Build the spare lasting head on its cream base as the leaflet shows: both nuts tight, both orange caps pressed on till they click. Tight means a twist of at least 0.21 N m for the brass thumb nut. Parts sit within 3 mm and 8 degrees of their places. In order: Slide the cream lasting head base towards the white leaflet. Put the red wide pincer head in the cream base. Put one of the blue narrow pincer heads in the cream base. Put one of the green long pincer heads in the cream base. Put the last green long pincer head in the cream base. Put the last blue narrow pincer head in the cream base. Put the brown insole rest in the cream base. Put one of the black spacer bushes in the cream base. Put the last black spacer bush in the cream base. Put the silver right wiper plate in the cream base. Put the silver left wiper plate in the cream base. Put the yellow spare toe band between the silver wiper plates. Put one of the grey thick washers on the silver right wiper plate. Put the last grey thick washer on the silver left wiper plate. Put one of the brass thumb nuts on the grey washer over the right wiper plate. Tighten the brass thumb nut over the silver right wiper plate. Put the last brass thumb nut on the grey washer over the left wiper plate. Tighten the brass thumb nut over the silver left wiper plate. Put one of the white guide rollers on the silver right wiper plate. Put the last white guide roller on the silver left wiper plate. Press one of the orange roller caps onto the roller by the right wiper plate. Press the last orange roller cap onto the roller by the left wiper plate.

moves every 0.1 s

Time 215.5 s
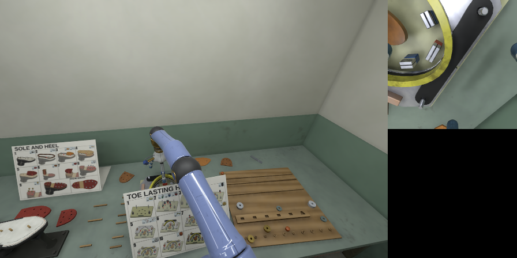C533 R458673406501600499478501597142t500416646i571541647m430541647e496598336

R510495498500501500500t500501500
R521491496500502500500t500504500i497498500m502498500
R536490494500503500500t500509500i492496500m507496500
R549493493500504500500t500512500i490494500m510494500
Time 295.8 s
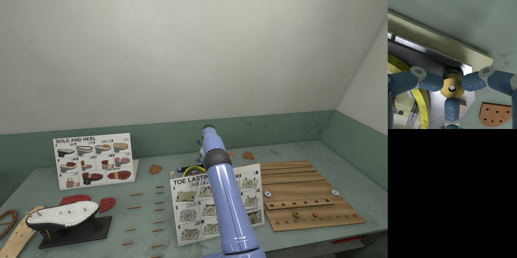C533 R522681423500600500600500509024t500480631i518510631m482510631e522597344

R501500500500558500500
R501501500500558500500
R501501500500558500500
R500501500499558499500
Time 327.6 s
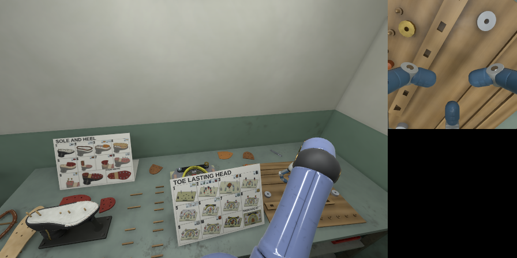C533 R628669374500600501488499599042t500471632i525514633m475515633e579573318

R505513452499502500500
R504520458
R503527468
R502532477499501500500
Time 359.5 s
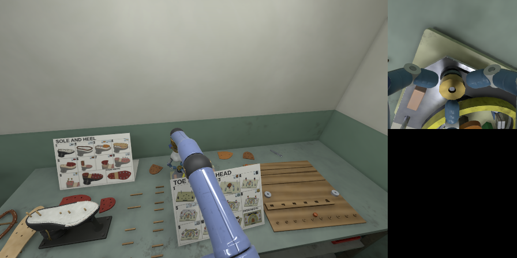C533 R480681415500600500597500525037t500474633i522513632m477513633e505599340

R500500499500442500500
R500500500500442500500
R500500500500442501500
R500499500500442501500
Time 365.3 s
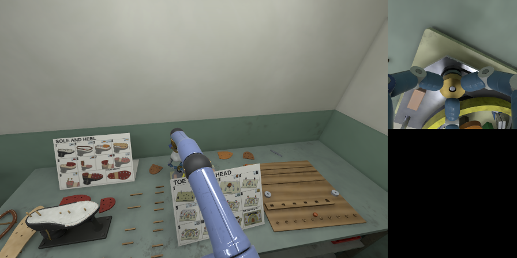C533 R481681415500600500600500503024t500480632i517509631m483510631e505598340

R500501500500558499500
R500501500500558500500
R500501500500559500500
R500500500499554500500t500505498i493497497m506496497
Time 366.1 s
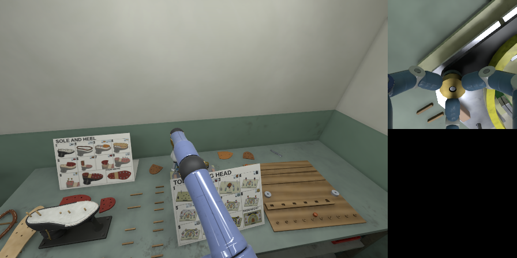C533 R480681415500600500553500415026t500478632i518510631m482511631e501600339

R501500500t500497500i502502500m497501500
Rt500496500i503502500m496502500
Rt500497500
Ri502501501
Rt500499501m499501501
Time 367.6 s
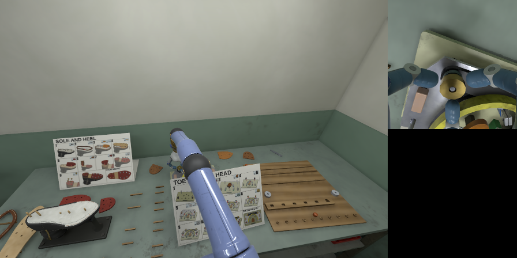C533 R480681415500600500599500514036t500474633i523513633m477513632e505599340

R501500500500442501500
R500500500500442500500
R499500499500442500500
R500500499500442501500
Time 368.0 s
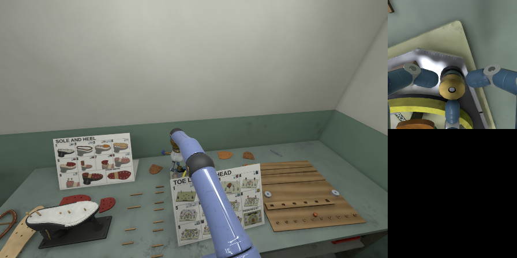C533 R480681415501600500555500583036t500474633i523513633m477513632e507599341

R501500500500442501500
R500500500500442501500
R500500500500442500500
R500499500500442500500
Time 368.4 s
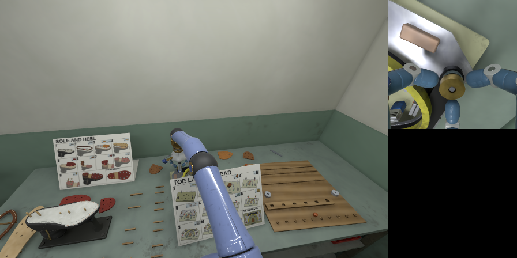C533 R481681415500600500486500599036t500474633i523513633m477513632e510598342

R500499499500442500500
R500500499500441501500
R500500500500442501500
R500500500500442500500
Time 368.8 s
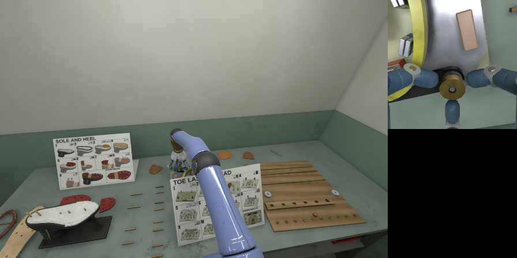C533 R480681415500600500412500547036t500474633i523513633m477513632e512599342

R500500500500442500500
R500499500500442501500
R500499500500442501500
R500500500500442500500
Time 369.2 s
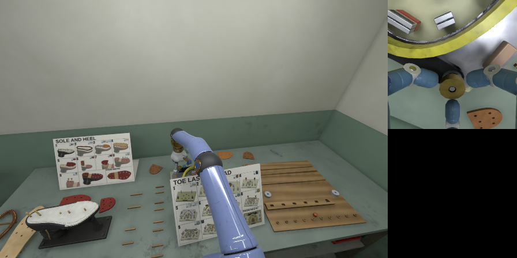C533 R481681415500600500406499465036t500474633i523513633m477513632e514600343

R499500500500442500500
R500500499500442501500
R500500500500442501500
R500499500501442501500
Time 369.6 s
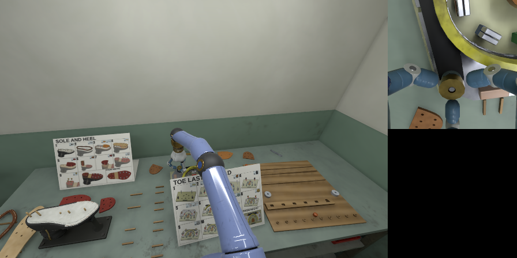C533 R481681415500600499453499412036t500474633i523513633m477513632e516601344

R500500500501445500500
R501499500500465500500
R500500500500486500500
hold
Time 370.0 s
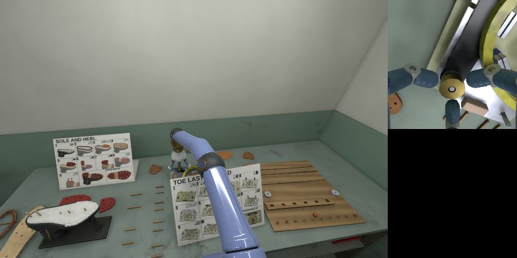C533 R481681415500600500514500401036t500474633i523513633m477513632e517602344

Rt500504500i497499500m502499500
Rt500509500i492496500m507496500
Rt500512500i489494500m510494500
Rt500510500i490494500m510494500
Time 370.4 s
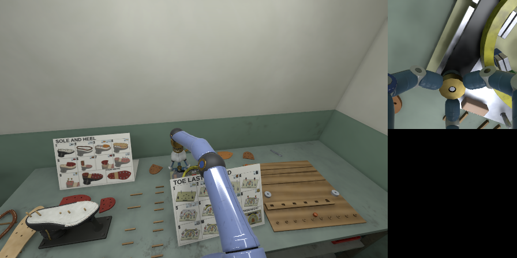C533 R481681415500600500514500401025t500480633i518511634m482511633e517602344

Rt500502496i494496494m505497495
Rt500508491i486491486m513492487
Rt500514487i480487479m519489481
Rt500510493i485491488m513492490
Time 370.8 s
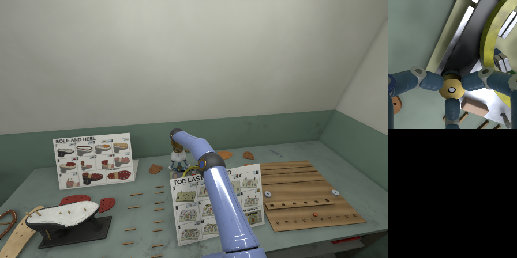C533 R481682415500600500514500401024t500480632i517510632m483510631e517602344

Rt500509494i487492490m512493491
hold
hold
R500498500500523500500
R500498500500546500500e500499500
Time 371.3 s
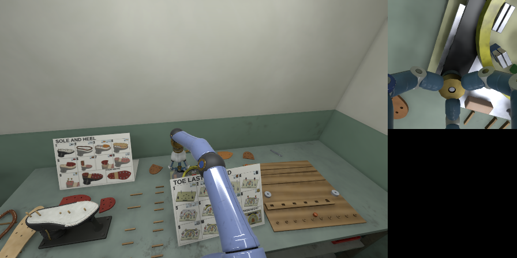C533 R481682415500600500493500400024t500480632i517510632m483510631e517602344

R500498500500558500500i486491489m512492491
R501498500500559500500t500511493i484490487m514491489
R501498500500558499500t500512492i482489485m516490487
R501498500500558499500t500513491i481489484m517489486
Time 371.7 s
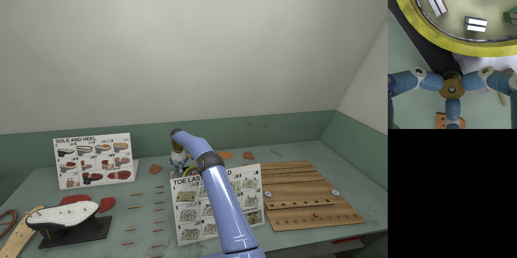C533 R481682415500600500421500438023t500480632i517510632m484510631e516600344

R501498500500558500500
R501498500500559500500
R501498499499558499500
R501498499499559499500
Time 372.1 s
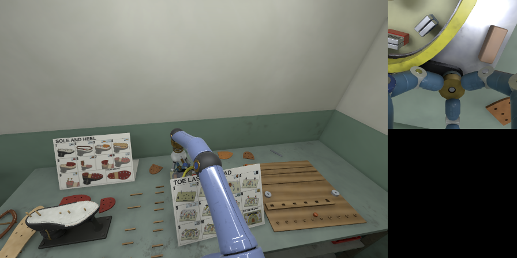C533 R481682415500600500400500507023t500480632i517510632m483510631e513599343

R501498499500559500500
R501498499500558500500
R501498499500558500500
R501498499499558499500
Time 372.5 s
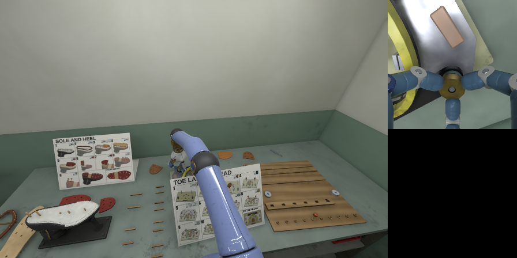C533 R481682415500600501439499579023t500480632i517510632m484510631e511598342

R501498499499558499500
R500498499500557500500
R500498499500547500500t500512492i482490486m513489488
R500498499500536500500t500510493i484492487m511489490
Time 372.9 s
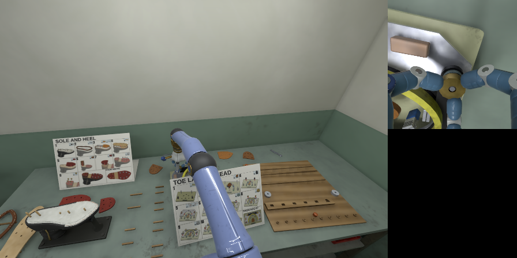C533 R481682415500600500517500599024t500480632i519508632m485511631e508598341

R500498499500530500500t500511493i482492487m511488490
R499498499500528499500t500513492i480492485m513486488
R500499500500492500500t500514490i478492483m513485487
hold
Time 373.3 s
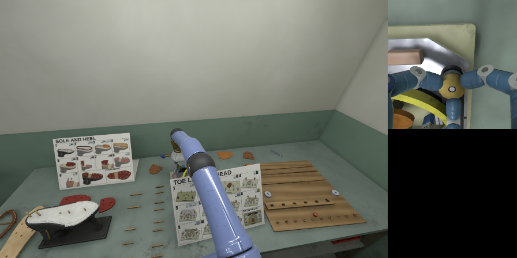C533 R481682415500600500527500596023t500480632i518509632m483510631e508599341

Rt500514491i479491484
hold
hold
R500500499500509500500
R501500499500519500500
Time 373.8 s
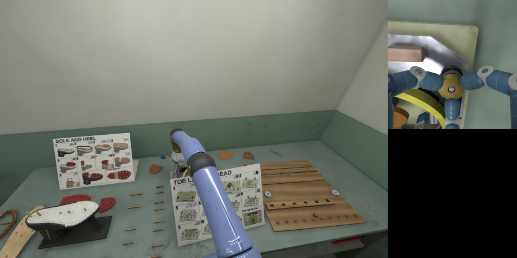C533 R481682415500600500530500595023t500480632i518509632m484510631e508599341

R500499499500524500500
R500499499500524500500
R500500499500519500500
R500500500500513500500i477493483m511484487
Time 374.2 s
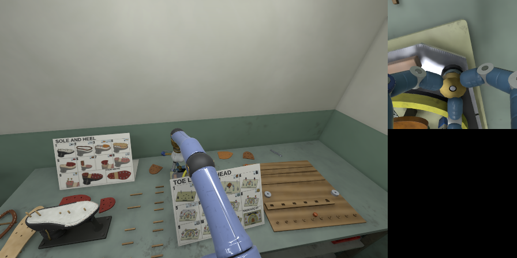C533 R481682415500600500557500582024t500480632i520507632m486512631e507598341

R499499500501509500500
R500500500500496500500
hold
Rt500514490i476494483m511486489
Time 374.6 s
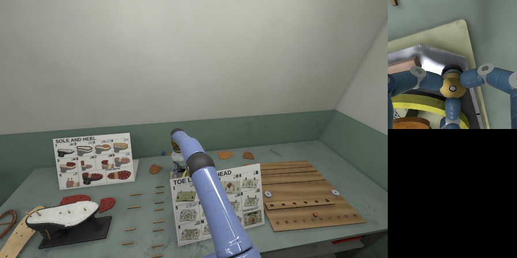C533 R481682415500600499557501582024t500480632i520507632m484509630e507598341

hold
hold
R500500500500507500500
R500500500500513500500
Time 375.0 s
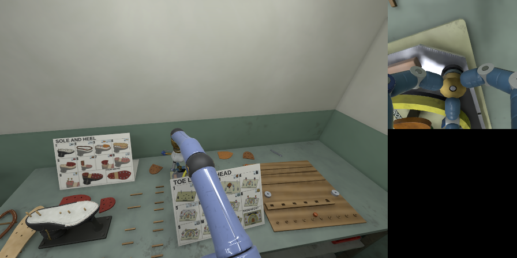C533 R481682415500600499561500579024t500480632i520507632m485509630e507599341

R499500500500516500500
R500500500500500500500i475495482m511486489
hold
hold
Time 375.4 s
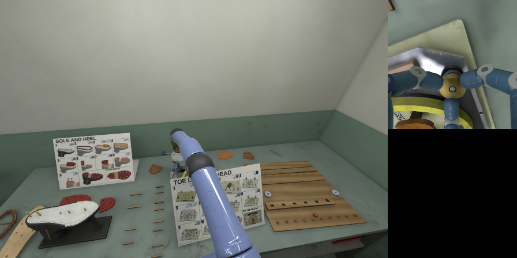C533 R481682415500600499562500578024t500480632i519508632m483509631e507599340

hold
hold
R501500499500502500500
R501500499500506500500
R501500499500512500500
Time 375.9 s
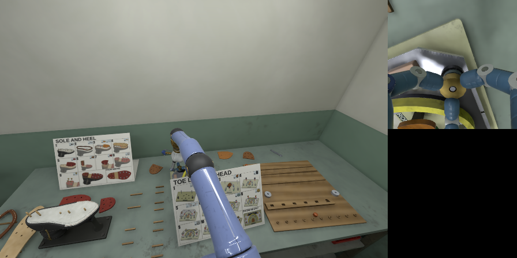C533 R481682415501600499566500575024t500480632i519507632m484509631e506599340

R501500500500515500500i476496483
R501500500500515500500
R500500500500495500500
hold
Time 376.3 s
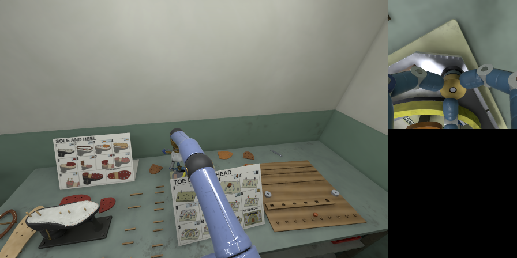C533 R481682415501600499569500572024t500481631i518508632m482508631e506599340

hold
hold
Rm515488489
R500500500500500500500
hold
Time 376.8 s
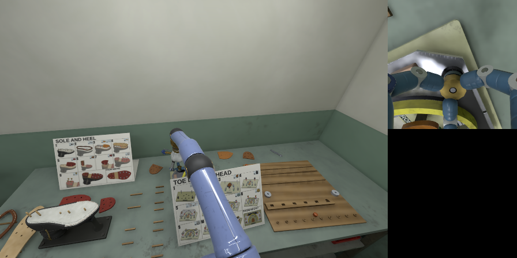C533 R480682415501600499568500573023t500481631i518508632m481508631e506600341

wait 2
Rt500508495i485497490m510493494
Rt500501499i497499499m502498499
Rt500499500i501500500m499500500
Rt500498500i501501500m499501500
Rt500498500i501501500m498501500
Rt500497500i502502500m497501500
Rt500495500i504504500m495504501
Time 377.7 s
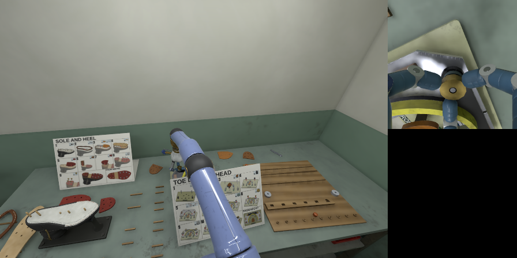C533 R480682415501600499568500573028t500478631i520509632m480509631e506599341

Rt500496501i503504500m497504501
hold
Rm500502501
R501499500500493500500
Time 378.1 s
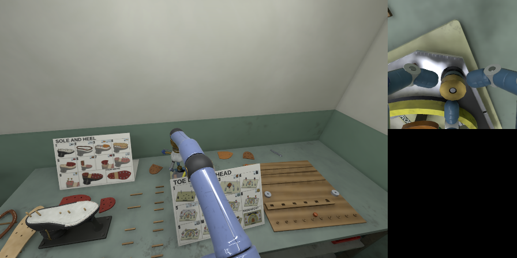C533 R480682415501600499568500574037t500474632i523513632m477513632e506600341

R502499499500475500500
R502499499500459501500
R501499500500451501500
R501500500500450500500
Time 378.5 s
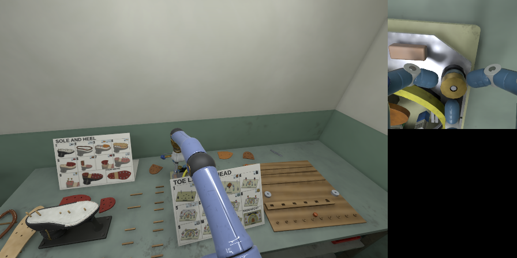C533 R481681415501600500516500599037t500474632i523513632m477513633e508598341

R500500500500450500500
R500499500500451500500
R500499500500450501500
R500499500500451501500
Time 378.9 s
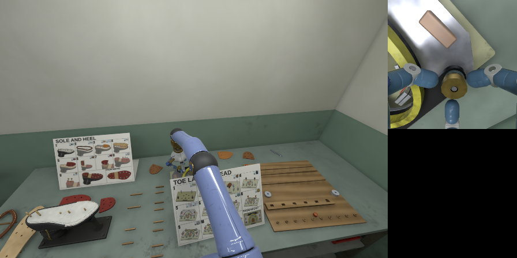C533 R481681415501600500448500585037t500474632i523513632m477513633e510598341

R500499500500450500500
R500499500500450500500
R500500500500450500500
R500500500500458500500
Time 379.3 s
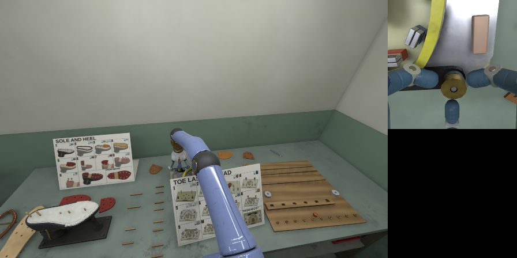C533 R481681415501600501405500530037t500474632i523513632m477513633e512598342

R500500500500477500500
hold
R500500499500499500500
Rt500505500i496498500m504498500
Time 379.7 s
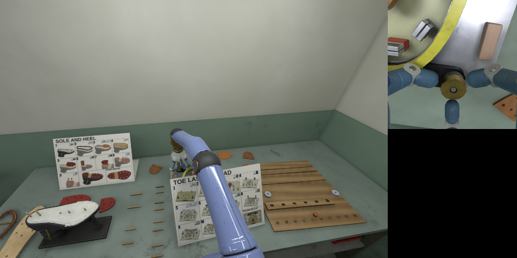C533 R481681415501600501402500518037t500474632i523513632m477513633e512598342

Rt500510500i491495500m509495500
Rt500512500i490494500m510494500
Rt500507500i493496500m507496500
Rt500500497i495497495m506497495
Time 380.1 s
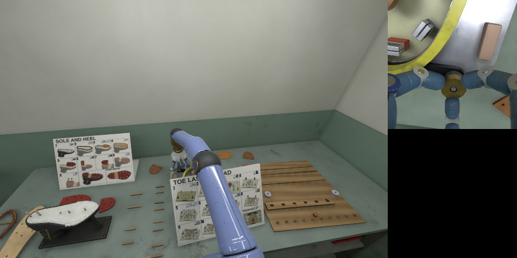C533 R481681415501600501402500518024t500482634i518510634m482510635e512598342

Rt500506492i487493488m514492487
Rt500510490i482490484m519489483
R501499500t500510493i483492487m517491487
Rt500508495i486493490m515492490
Rt500510494i484492488m516491488
Rt500511492i482491485m518490485
Rt500512492i481490485m519490485
hold
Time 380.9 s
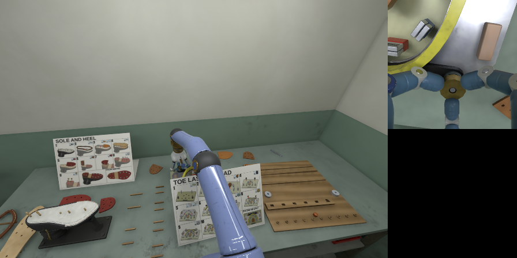C533 R481681415501600501402500518023t500481631i518509632m482510632e512598342

R501499500500505500500
R501499500500515500500
R501499500500524500500
R501499500500529500500i479492484m518488485
